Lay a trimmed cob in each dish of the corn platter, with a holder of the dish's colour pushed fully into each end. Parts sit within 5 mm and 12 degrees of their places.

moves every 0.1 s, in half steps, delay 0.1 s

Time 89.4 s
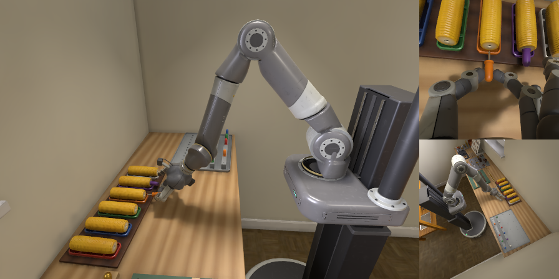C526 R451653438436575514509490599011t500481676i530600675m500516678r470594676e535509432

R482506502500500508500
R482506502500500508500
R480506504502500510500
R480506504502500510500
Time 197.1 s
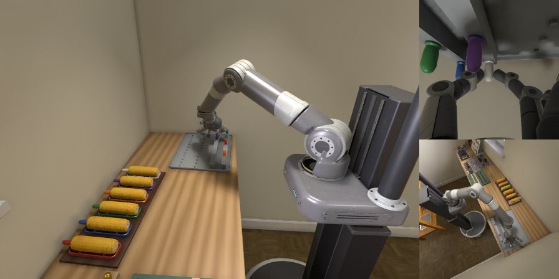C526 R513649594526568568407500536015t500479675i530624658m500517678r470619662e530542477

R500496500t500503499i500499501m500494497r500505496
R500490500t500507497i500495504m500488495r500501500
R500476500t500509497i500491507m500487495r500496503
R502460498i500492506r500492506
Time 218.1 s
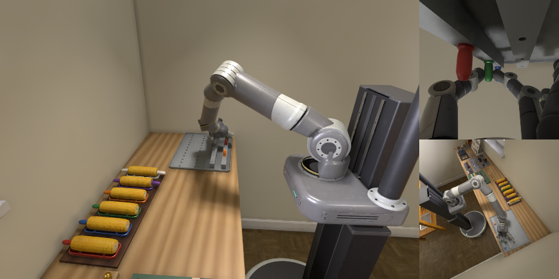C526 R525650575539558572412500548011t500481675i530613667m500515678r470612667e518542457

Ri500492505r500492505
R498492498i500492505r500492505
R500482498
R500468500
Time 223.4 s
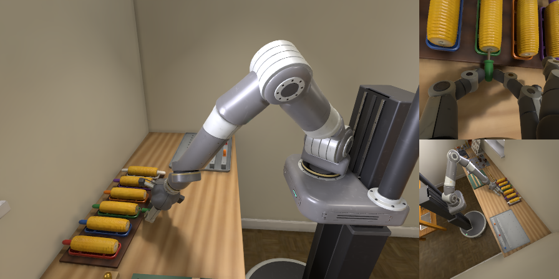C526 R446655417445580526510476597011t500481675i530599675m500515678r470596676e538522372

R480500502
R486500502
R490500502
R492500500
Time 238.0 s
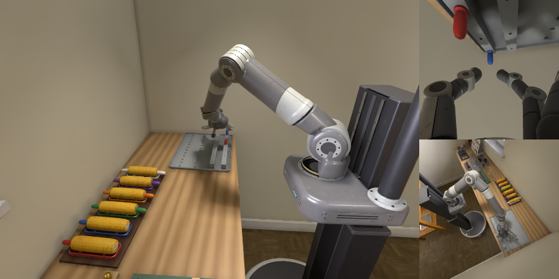C526 R522637577529561573408496540027t500474675i530623659m500524678r470624657e525528455

R511520542506494492500e488538522
R504518524e490528514
R502514512502498500500e494516506
R502508504e496508502
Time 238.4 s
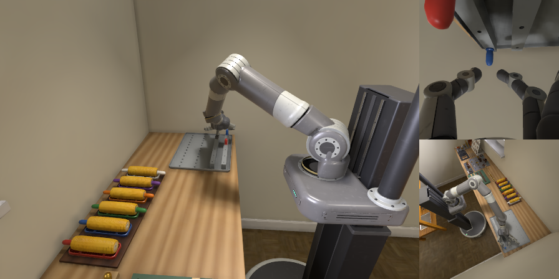C526 R525641586530557576407500536027t500474675i530623659m500524678r470624657e522536460

Re498502500
hold
hold
R502504506
R504510512
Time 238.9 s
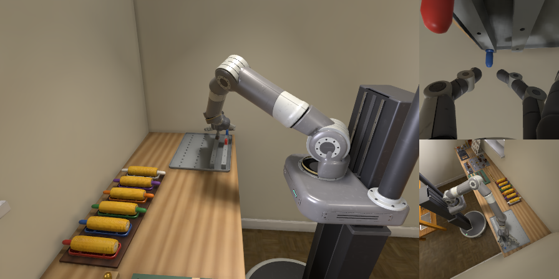C526 R525642586529557577407500536027t500474676i530623659m500524678r470624657e522537461

R504518516
R506524520
R508524520
R508522518t500503500i500502498m500496500
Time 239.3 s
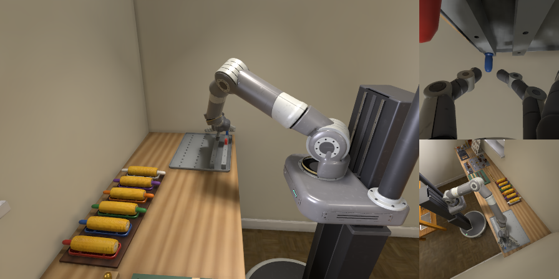C526 R526646590529557577407500536027t500474675i530623659m500524678r470624657e522541464

R504516512t500504500m500495500
R502510508m500495500
Rt500504501m500495500
R502500500t500504501m500495500
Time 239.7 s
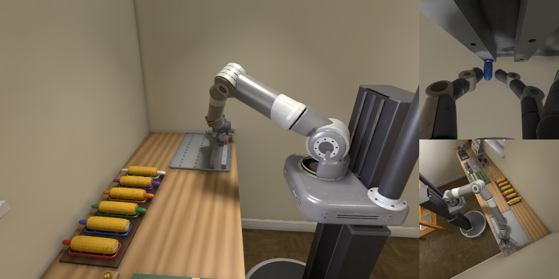C526 R527649593529557577407500536019t500477675i530622659m500520678r470624657e521545467

Rt500505500m500495500
Rt500501499m500498499
Rt500504498i500501499m500493497r500498502
R500496500t500507497i500497502m500487495r500493506
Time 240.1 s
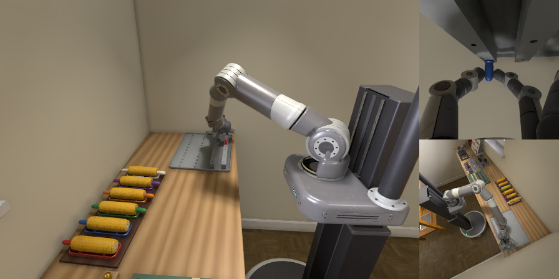C526 R527649593529557577407500536014t500480676i530622660m500517679r470624657e521545467

R500488500t500510496i500493505m500485494r500493506
R500478500i500493506r500492506
R502470500i500495503r500492506
R502460500i500498502r500492506
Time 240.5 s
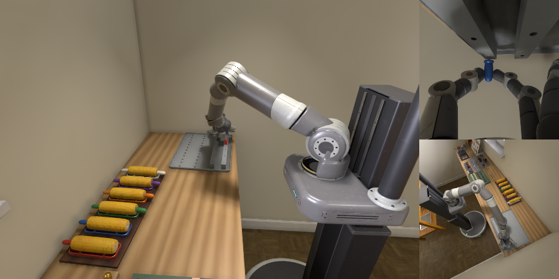C526 R527647593529557577407500536012t500481675i530612668m500515678r470617663e522543466

R498452494i500496502r500492505
R491458466498502502500i500493504r500492505
R481470432498504506500i500493504r500493504
R470480407496506510500i500493504r500493504
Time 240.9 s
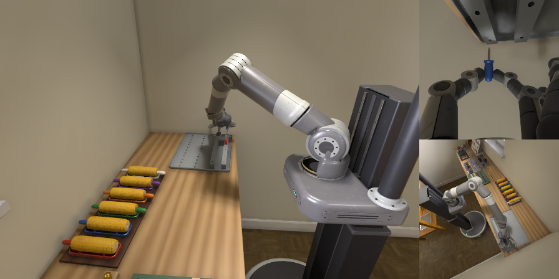C526 R527638590529558576407499536012t500481675i530606671m500515678r470607670e525535463

R464488393494508512500
R460492387494510514500i500496502r500495502
R456496381492512518500
R454498379488514522500i500497501r500496501
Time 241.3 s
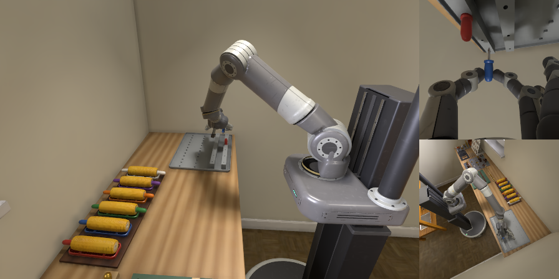C526 R519635567527563573409492541012t500481675i530600674m500515678r470600674e526524449

R456498381485516526500r500496502
R456500383485516528500i500497501
R456502381485516528500e539456469
R452502379485516528500e539460469
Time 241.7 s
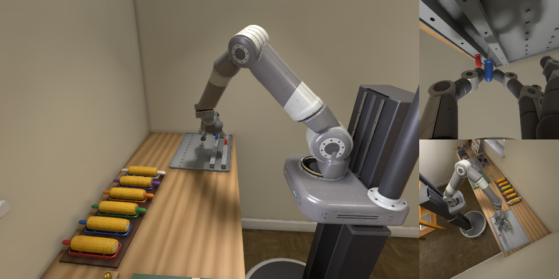C526 R510634541521574564417479551012t500481675i530596676m500515678r470595676e532512438

R452504381485518528500e535464469
R454504381485518530500e533470471
R454506381485516530500e533472469
R454506381485516528500e529476471
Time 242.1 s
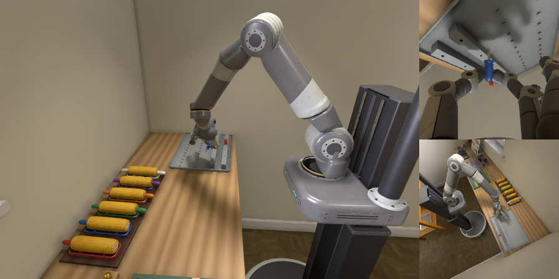C526 R499635514511583554430468563012t500481675i530595676m500515678r470594677e540505431

R454508381485516528500
R454508383485516528500
R454508383485516528500
R454508383485516530500
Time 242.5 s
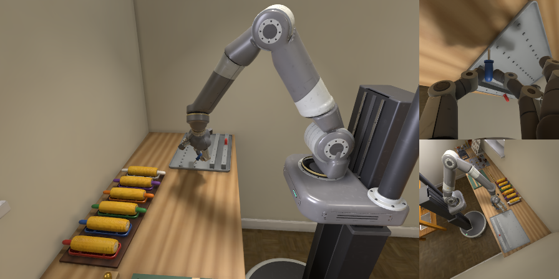C526 R489637488498589545446461575012t500481675i530595676m500515678r470594677e545500423

R454510383485516530500
R454512383485514528500
R452512383485514528500
R454512383485514528500
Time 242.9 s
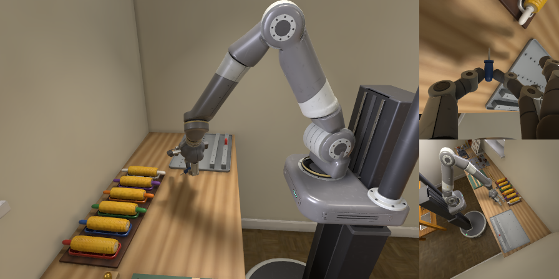C526 R478639461483591537464460584012t500481675i530595676m500515678r470594677e548499414

R456514385487514528500
R454516387487516528500
R454516387487516528500
R454516389487514528500
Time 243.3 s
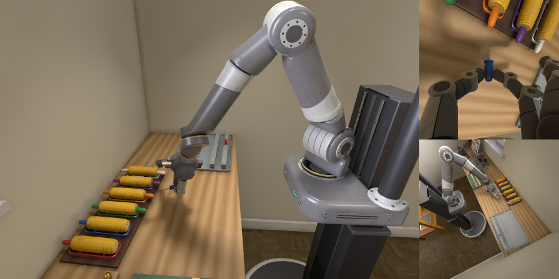C526 R468642435468590531483463591012t500481675i530595676m500515678r470594677e548501398

R456518391487512528500
R458520397489512526500
R460520407490510522500
R466520421492508518500
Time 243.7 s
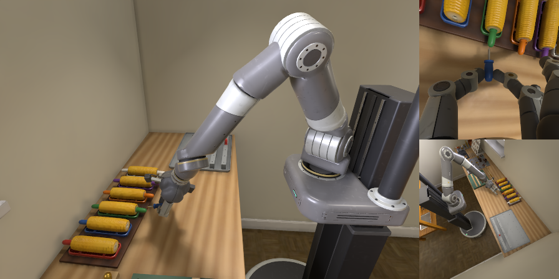C526 R458646411454584527500470595012t500481675i530595676m500515678r470594677e549510375

R469520439494508516500
R477526460496504512500
R480530478498502506500
R486524492
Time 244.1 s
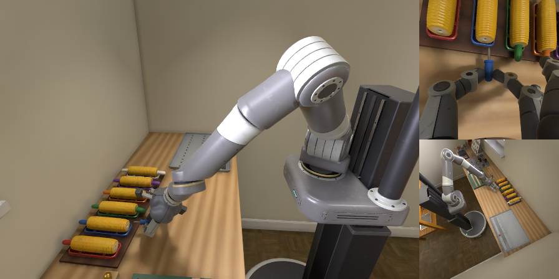C526 R451651397446580526509475596012t500481675i530595676m500515678r470594677e550521361

R492516500500500502500
R498508502
R500502502
hold
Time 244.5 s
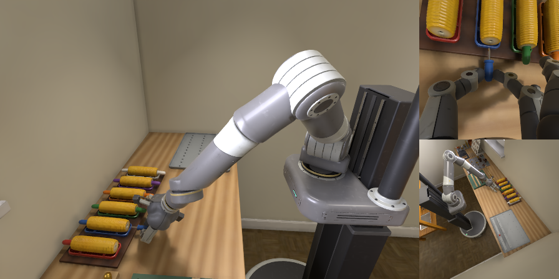C526 R449655396445579526510475596012t500481675i530595676m500515678r470594677e548525358

hold
hold
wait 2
R502500500
hold
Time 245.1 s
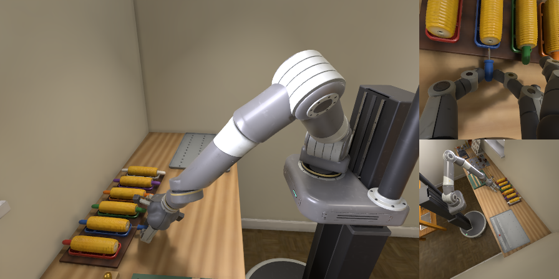C526 R449655396445579526509475596012t500481675i530595676m500515678r470594677e548525358

hold
hold
R494498502
R488498502
R482500502
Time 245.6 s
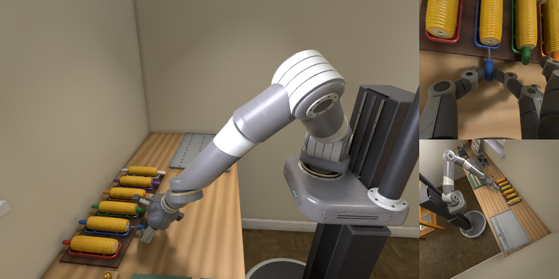C526 R448655396445579526510475596012t500481675i530595676m500515678r470594677e548525358

R480500504
R480500504
R480500502
R480500502
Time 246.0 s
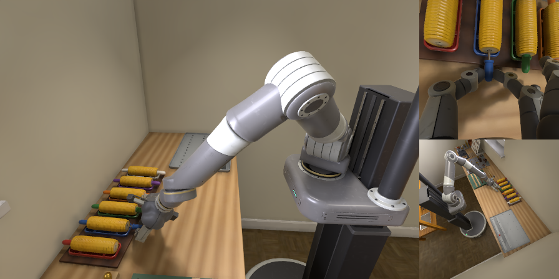C526 R444655397445579526510475596012t500481675i530595676m500515678r470594677e545526360

R480500502
R486500502
R490500502
R492498502
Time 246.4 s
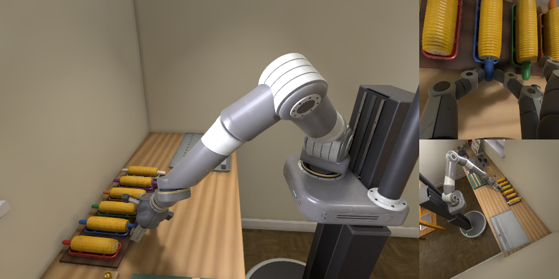C526 R440655397445579526510475596012t500481675i530595676m500515678r470594677e542527361

R494500500
hold
R500500500
hold
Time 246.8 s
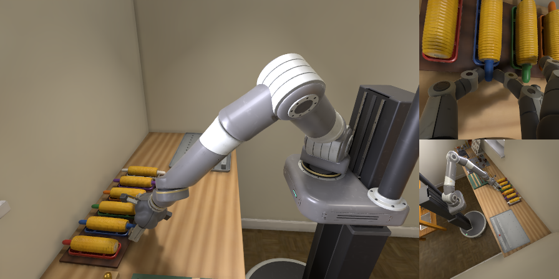C526 R439655397445579526510475596012t500481675i530595676m500515678r470594677e541527362

hold
Rt500505498m500492497
R498502500t500501500m500499500
Rt500498500m500501500
Rt500497500m500502500
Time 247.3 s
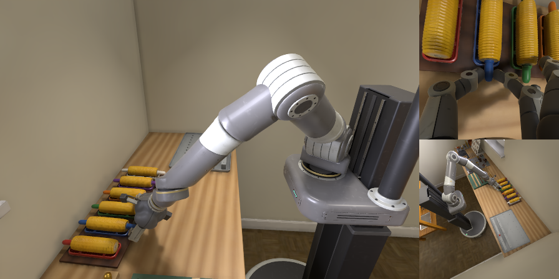C526 R439655397445579526510475596013t500480676i530595676m500517678r470594677e541527362

Rt500496500m500503500
Rt500494500i500508496m500507500r500509496
Rt500496500i500517491r500517491
Ri500517490m500504500r500518489
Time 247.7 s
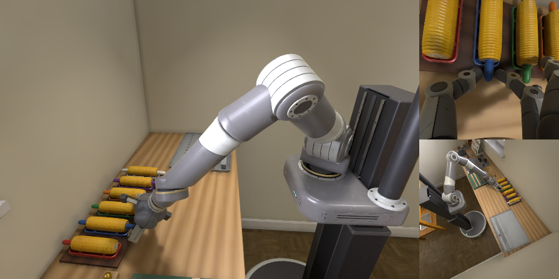C526 R439655397445579526509475596023t500475676i530600674m500522678r470599675e541527362

Ri500516489r500515490
R502498500i500513490r500514490
R504492500i500510492r500511492
R506482498i500506495
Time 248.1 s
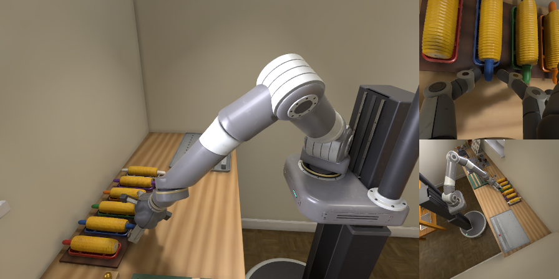C526 R439655397445579526509475596027t500474676i530620661m500524678r470620661e541527362

R510466496r500503497
R516456502
R525456529500500496500i500501499r500503497
R535464559502498490500i500501499r500504496
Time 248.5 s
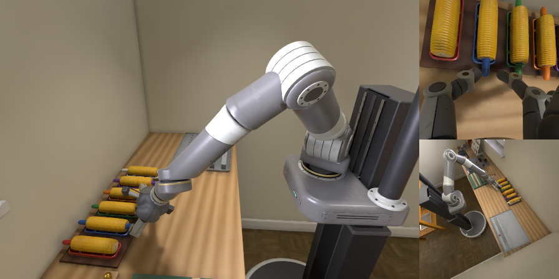C526 R442647397445579526509475596027t500474676i530624658m500524678r470621660e545522364

R542470587504496484500e498438590
R548476601504494480500e494438608
R550480605507492474500e496448608
R550482605507492468500e496460602
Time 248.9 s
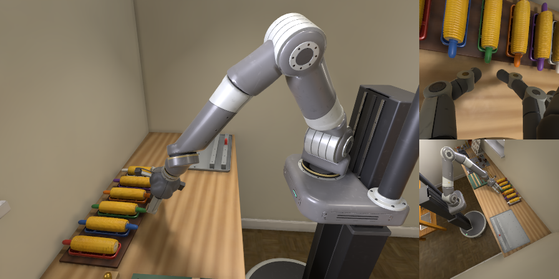C526 R452641417454585527502471596027t500474676i530624657m500524678r470622660e546509381

R548486605507492464500
R548488607509490462500
R550488611509490462500
R552490613509490462500
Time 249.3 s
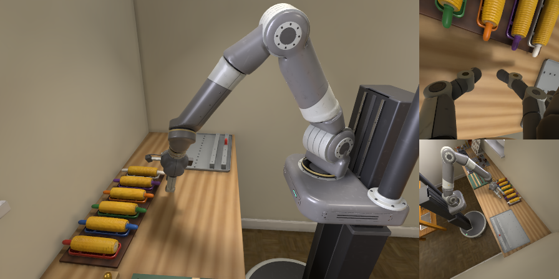C526 R463638441476592530487466593027t500474676i530624657m500524678r470622660e545502402

R552492613509490460500
R550494613511490460500
R550494613511490460500
R552494613511490460500
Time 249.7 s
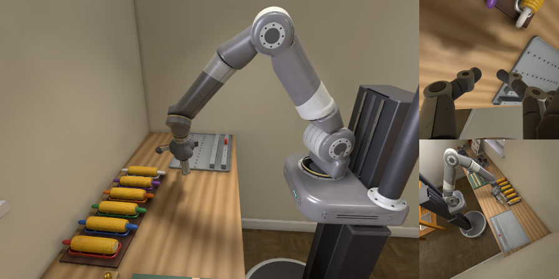C526 R475636466500593536469466589027t500474676i530624657m500524678r470622660e542503414

R550496613511490462500
R550498613511490462500
R550500611511488462500
R552500613511488460500
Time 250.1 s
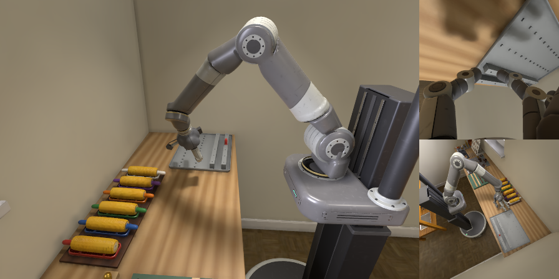C526 R487635491524587543453472584027t500474676i530624657m500524678r470622660e534508421

R552502613511490460500
R552504611511490462500
R552506611511488462500
R552506611513488462500
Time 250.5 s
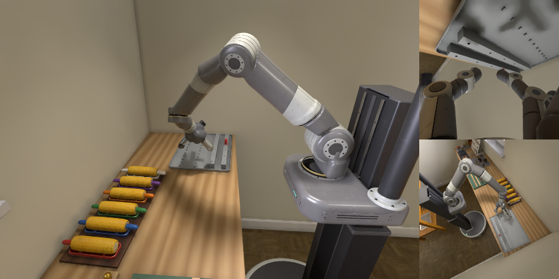C526 R499636517544574551439482578027t500474676i530624657m500524678r470622660e524519428

R552508609513488464500
R548512601511490468500e467562539
R544514589509492472500
R538516577506492478500
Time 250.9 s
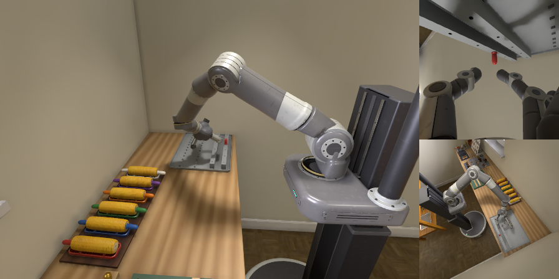C526 R511637540557556560431494572027t500474676i530624657m500524678r470622660e516533437

R529520557506492484500
R523524538504494490500
R514520522
R510514512502500498500
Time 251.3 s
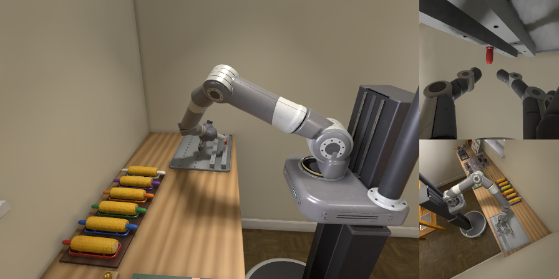C526 R517642552561548564428500569027t500474676i530624657m500524678r470622660e512543443

hold
hold
hold
hold
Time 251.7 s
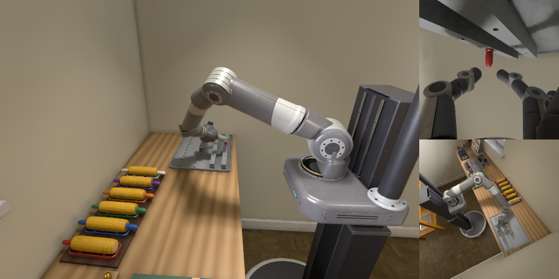C526 R518643553561547564428500569027t500474676i530624657m500524678r470622660e511545444

R500500500
hold
R500500500
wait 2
R502504504
R508510508
R512518514
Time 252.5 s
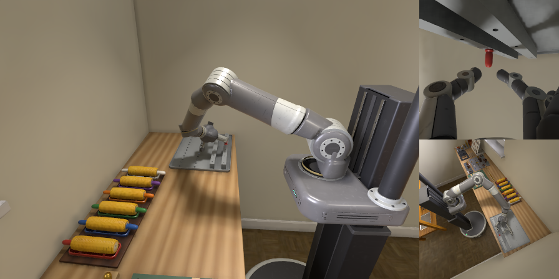C526 R518644553561547564428500569027t500474676i530624657m500524678r470622660e511545444

R516522516
R516522516500498500500
R516520516t500504500m500495500r500503497
R512514512
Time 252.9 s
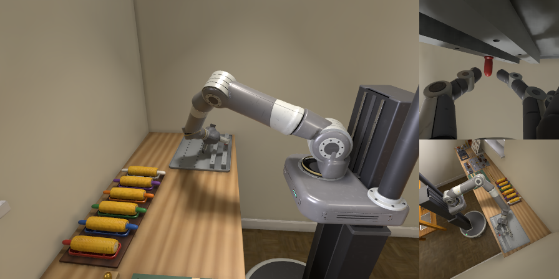C526 R522648557561547564427500569027t500474676i530624657m500524678r470622660e511548447

R506508506t500505500m500494500
R502504502t500504500m500494500
Rt500504500m500494500
Rt500504500m500494499
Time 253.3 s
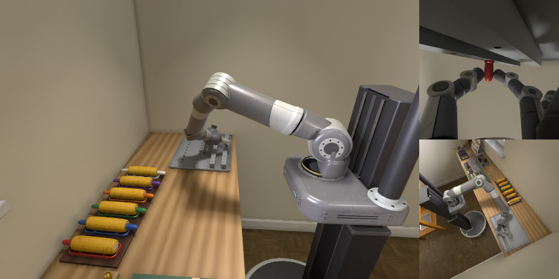C526 R523650558561547564427500568015t500479676i530624657m500517679r470621661e510550448

Rt500502499i500499501m500496498
R500498500t500505498i500495504m500491496r500501499
R500494500t500509496i500493506m500486493r500496503
R500490500i500492506m500486494r500493505
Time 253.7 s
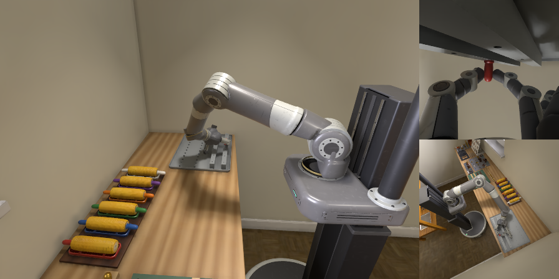C526 R523650558560547564427500568012t500480676i530622659m500515678r470620662e510550448

R500480500t500509497i500492506m500486495r500493505
R500470500i500492506r500496503
R500458500i500492505
R498452494i500492505r500501499
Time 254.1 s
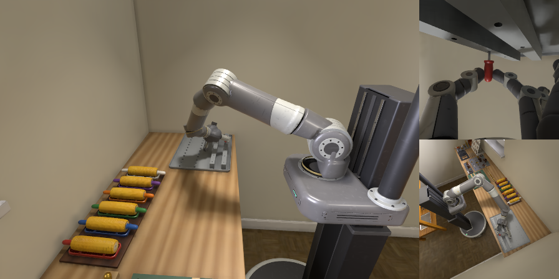C526 R523644559560547564427500568012t500480675i530612667m500515678r470607671e511547447

R489458466500502504500i500492505m500486494
R475468433498504506500i500492505
R464478407498504510500i500492504
R458486395498504514500i500492504
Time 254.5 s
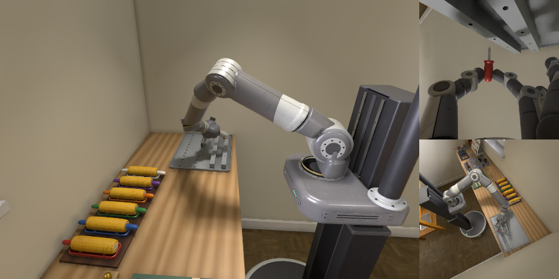C526 R519636548559550563428498569011t500480675i530602673m500515678r470604673e514538441

R456492387496508518500
R454496383494510522500e527450457
R454498383491510526500e533446463
R454500383491510530500e535448463
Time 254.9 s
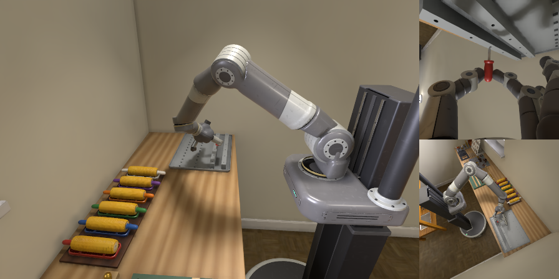C526 R509635523554561559432489573011t500480675i530596676m500515678r470603673e518527429

R454500383491512530500e537452465
R452502381491512530500
R452504381491512532500
R454504383491512532500
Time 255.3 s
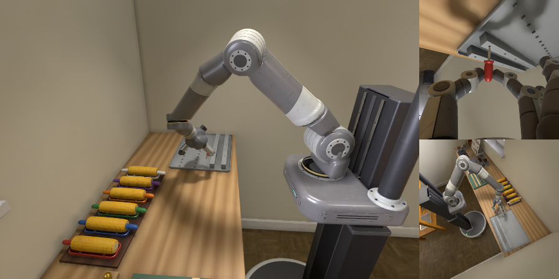C526 R499635497542575551442479579011t500480675i530595676m500515678r470603673e526516420

R454504383491512532500
R454504383491512532500
R454506383491512532500
R454508385489512532500
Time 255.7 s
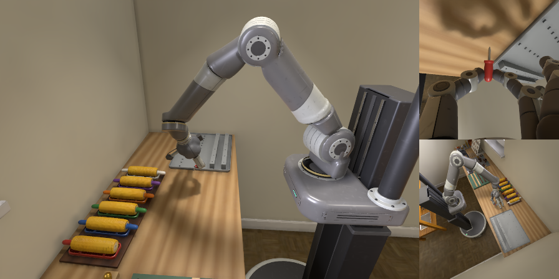C526 R488636470526586544455471585011t500480675i530595676m500515678r470603673e534509412

R454508385489510532500
R454508385491510532500
R454508383491510532500
R454510383491510532500
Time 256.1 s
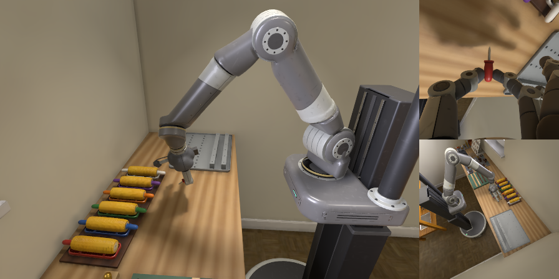C526 R478638444508593536470467590011t500480675i530595676m500515678r470603673e540505405

R456512385491510530500
R454512385491510532500
R452514383491510532500
R454516383491510532500
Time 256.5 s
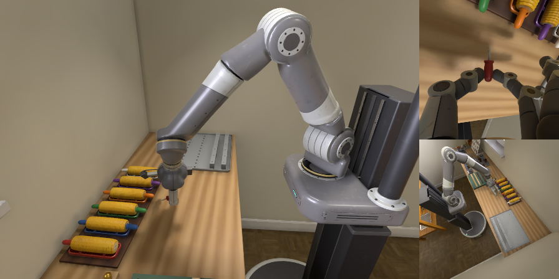C526 R467641418488594531485467593011t500480675i530595676m500515678r470603673e544505395

R454516387491510532500
R454518389493510532500e509526430
R456520397493508528500e509534426
R460520405493506526500e512540424
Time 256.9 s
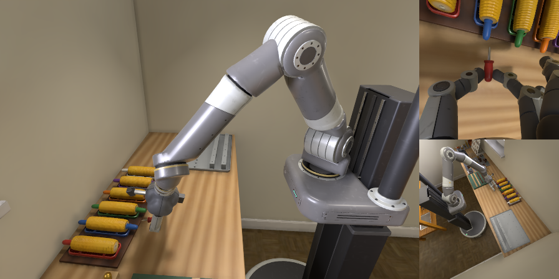C526 R457645393469591528500471596011t500480675i530595676m500515678r470603673e546509380

R466520421496506522500e509540430
R469522435496504518500e507540440
R475528457498502512500
R480530478498502508500
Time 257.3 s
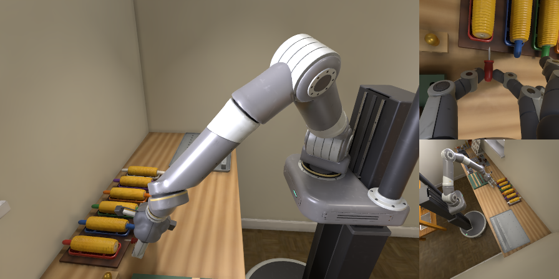C526 R449650376457587526508475597011t500480675i530595676m500515678r470603673e548518365

R486522494
R492516502
R496508502
hold
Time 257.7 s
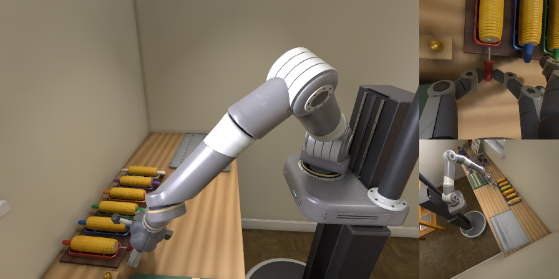C526 R446655375456586526509476597011t500480675i530595676m500515678r470603673e546524361

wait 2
R500500502
hold
R498500502
R492500502500502502500
